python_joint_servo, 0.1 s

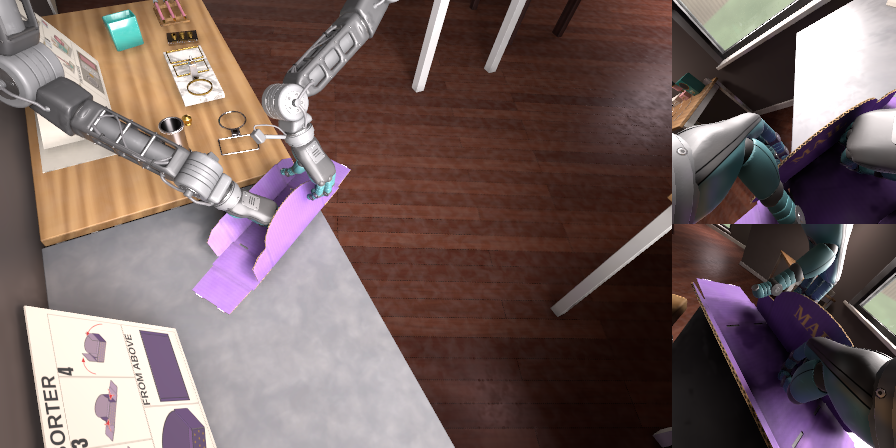R joints 3 13 -42 80 30 -38 -28, 383 -2 776, 1 2 -100, 55 84 2, 0, tips 21 64 112, 23 71 124, -2 70 124, -14 70 121. L joints 27 35 -80 101 3 -76 99, 391 120 844, -10 -5 -99, -93 -36 11, 69, tips 15 32 112, 21 -52 123, 4 -51 121, -11 -49 118. Torso joints 545. Base. Camera 924 -209 1607, -46 36 -81, 53 84 7
right.servo_j([0.048, 0.234, -0.741, 1.392, 0.530, -0.655, -0.494])
right.gripper.move(0.000)
right.move_thumb(0.021, 0.064, 0.112)
right.move_index(0.023, 0.071, 0.124)
right.move_middle(-0.002, 0.070, 0.124)
right.move_ring(-0.014, 0.070, 0.121)
left.servo_j([0.475, 0.611, -1.390, 1.765, 0.045, -1.335, 1.729])
left.gripper.move(0.069)
left.move_thumb(0.015, 0.032, 0.112)
left.move_index(0.021, -0.052, 0.123)
left.move_middle(0.004, -0.051, 0.121)
left.move_ring(-0.011, -0.049, 0.118)
torso.move(0.545)
base.move(0.000, 0.000, 0.000)

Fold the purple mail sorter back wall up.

right.servo_j([0.048, 0.223, -0.743, 1.369, 0.506, -0.658, -0.486])
right.move_thumb(0.021, 0.064, 0.111)
right.move_index(0.019, 0.081, 0.126)
right.move_middle(-0.002, 0.068, 0.123)
right.move_ring(-0.012, 0.074, 0.122)
left.servo_j([0.449, 0.607, -1.415, 1.791, -0.033, -1.356, 1.761])
left.gripper.move(0.059)
left.move_thumb(0.015, 0.023, 0.118)
left.move_index(0.021, -0.051, 0.122)
left.move_middle(0.004, -0.050, 0.121)
